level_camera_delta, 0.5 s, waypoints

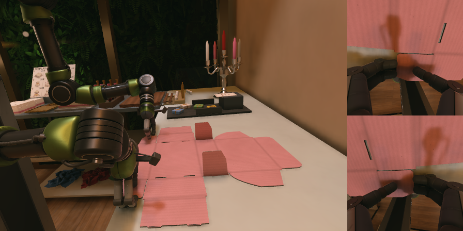R -132 329 394, 0 99 15, -2 15 -99, 29, tips 0 -23 129, 12 22 130, -12 22 130. L -128 329 734, 0 99 -15, -2 -15 -99, 28, tips 0 23 129, 12 -22 130, -12 -22 130. Base. Camera 331, -3 31 95, 100 8 0

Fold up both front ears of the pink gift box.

R500490505497500500501t500500500i500500501m500501501 L500490495503500500501t500500500i500501500m500500500 B500500500
